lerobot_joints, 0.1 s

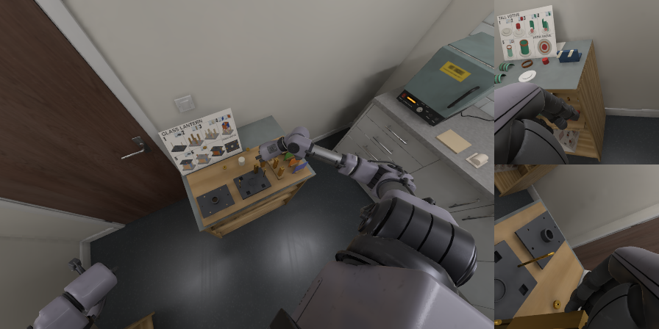R joints -15 52 111 72 -50 -71, 433 -411 1101, 39 -14 -91, 34 94 0, 14, tips 15 32 124, 22 62 125, 5 61 125, -12 41 57, -27 39 53. L joints 11 19 113 161 112 -82, 479 360 1159, 34 0 -94, 20 -98 7, 96, tips 15 12 123, 26 -105 124, 5 -106 125, -16 -106 122, -40 -102 103. Torso joints 728. Base. Camera 204 -47 1822, 32 -34 -88, -73 -69 0
{"right_j1.pos": -14.7, "right_j2.pos": 51.9, "right_j3.pos": 110.5, "right_j4.pos": 72.3, "right_j5.pos": -49.7, "right_j6.pos": -71.1, "right_grip.pos": 15, "right_thumb_x.pos": 15.1, "right_thumb_y.pos": 31.9, "right_thumb_z.pos": 124.3, "right_index_x.pos": 21.8, "right_index_y.pos": 61.7, "right_index_z.pos": 125.4, "right_middle_x.pos": 5.0, "right_middle_y.pos": 60.7, "right_middle_z.pos": 125.5, "right_ring_x.pos": -11.6, "right_ring_y.pos": 41.3, "right_ring_z.pos": 57.4, "right_little_x.pos": -27.4, "right_little_y.pos": 38.7, "right_little_z.pos": 53.0, "left_j1.pos": 10.9, "left_j2.pos": 18.8, "left_j3.pos": 113.3, "left_j4.pos": 161.2, "left_j5.pos": 112.0, "left_j6.pos": -82.4, "left_grip.pos": 100, "left_thumb_x.pos": 15.0, "left_thumb_y.pos": 12.0, "left_thumb_z.pos": 123.1, "left_index_x.pos": 25.9, "left_index_y.pos": -105.4, "left_index_z.pos": 124.4, "left_middle_x.pos": 5.0, "left_middle_y.pos": -106.2, "left_middle_z.pos": 125.3, "left_ring_x.pos": -16.1, "left_ring_y.pos": -106.4, "left_ring_z.pos": 121.7, "left_little_x.pos": -39.7, "left_little_y.pos": -102.0, "left_little_z.pos": 103.2, "t1.pos": 727.6, "forward.pos": 0.0, "left.pos": 0.0, "turn_left.pos": 0.0}

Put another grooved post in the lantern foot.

{"right_j1.pos": -15.6, "right_j2.pos": 41.9, "right_j3.pos": 117.4, "right_j4.pos": 60.5, "right_j5.pos": -55.1, "right_j6.pos": -66.2, "right_grip.pos": 1, "right_thumb_x.pos": 16.8, "right_thumb_y.pos": 51.8, "right_thumb_z.pos": 117.3, "right_index_x.pos": 20.8, "right_index_y.pos": 51.5, "right_index_z.pos": 121.8, "right_middle_x.pos": 5.0, "right_middle_y.pos": 49.3, "right_middle_z.pos": 120.6, "right_ring_x.pos": -11.5, "right_ring_y.pos": 41.7, "right_ring_z.pos": 56.6, "right_little_x.pos": -27.3, "right_little_y.pos": 39.2, "right_little_z.pos": 52.1, "left_j1.pos": 10.9, "left_j2.pos": 18.9, "left_j3.pos": 113.3, "left_j4.pos": 161.2, "left_j5.pos": 112.0, "left_j6.pos": -82.4, "left_grip.pos": 100, "left_thumb_x.pos": 15.0, "left_thumb_y.pos": 11.9, "left_thumb_z.pos": 123.1, "left_index_x.pos": 25.9, "left_index_y.pos": -105.4, "left_index_z.pos": 124.4, "left_middle_x.pos": 5.0, "left_middle_y.pos": -106.2, "left_middle_z.pos": 125.3, "left_ring_x.pos": -16.1, "left_ring_y.pos": -106.4, "left_ring_z.pos": 121.6, "left_little_x.pos": -39.7, "left_little_y.pos": -102.0, "left_little_z.pos": 103.2, "t1.pos": 727.6, "forward.pos": 0.1, "left.pos": 0.0, "turn_left.pos": 0.0}
